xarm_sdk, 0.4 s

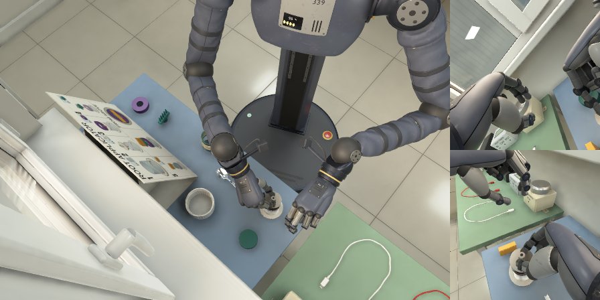R 480 37 97, -22 53 -82, 93 36 -2, 2, tips 15 34 124, 16 59 125, 7 45 63, -10 43 56, -22 41 51. L 548 118 172, 53 -5 -85, -76 41 -50, 26, tips 14 -26 124, 23 -67 125, 6 -67 125, -10 -40 66, -21 -39 60. Base. Camera 809 60 1144, -38 -17 -91, -31 95 -5
right.set_servo_cartesian([479.6, 37.0, 97.5, -178.7, -34.9, 110.3])
right.set_gripper_position(21)
right.move_thumb(15.5, 34.4, 123.7)
right.move_index(15.8, 58.6, 124.7)
right.move_middle(6.6, 44.9, 62.7)
right.move_ring(-10.1, 43.1, 55.5)
right.move_little(-21.9, 41.4, 51.0)
left.set_servo_cartesian([547.6, 117.7, 172.5, -149.3, 10.6, -112.2])
left.set_gripper_position(228)
left.move_thumb(14.4, -26.2, 123.9)
left.move_index(23.4, -66.8, 125.3)
left.move_middle(6.3, -67.1, 125.2)
left.move_ring(-10.0, -40.3, 66.1)
left.move_little(-21.5, -38.6, 59.7)
base.move(0.0, 0.0, 0.0)

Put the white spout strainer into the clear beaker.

right.set_servo_cartesian([480.0, 36.7, 78.5, -179.5, -35.5, 110.8])
right.set_gripper_position(0)
right.move_thumb(16.9, 43.2, 121.4)
right.move_index(17.0, 49.5, 121.7)
right.move_middle(6.5, 44.9, 62.6)
right.move_ring(-10.3, 43.4, 55.3)
right.move_little(-21.2, 40.6, 51.2)
left.set_servo_cartesian([547.5, 118.1, 172.5, -149.3, 10.6, -112.2])
left.set_gripper_position(229)
left.move_thumb(14.5, -26.0, 124.0)
left.move_index(23.4, -66.9, 125.3)
left.move_middle(6.3, -67.2, 125.1)
left.move_ring(-10.1, -40.3, 65.4)
left.move_little(-21.3, -38.6, 59.7)
